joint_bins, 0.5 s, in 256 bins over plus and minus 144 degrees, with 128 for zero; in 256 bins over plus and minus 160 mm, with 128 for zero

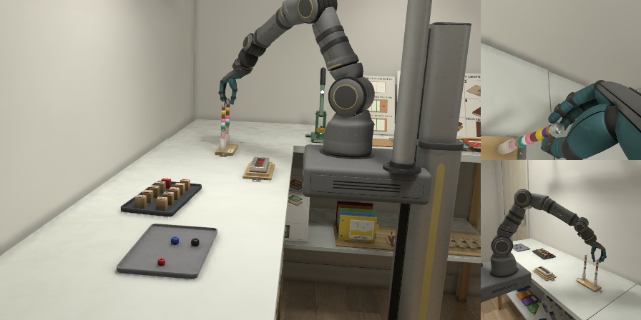R joints 22 21 -26 99 27 29 -27, 442 -333 969, -2 1 -100, 80 -59 -3, 16, tips 12 25 105, 20 54 105, 5 54 105. Torso joints 517. Base. Camera 182 1403 1174, 12 -97 -23, -99 -13 3

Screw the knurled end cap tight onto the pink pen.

143 144 138 102 133 163 86 35 128 131 128 128 124 128 128 124 129 127 128 128 128
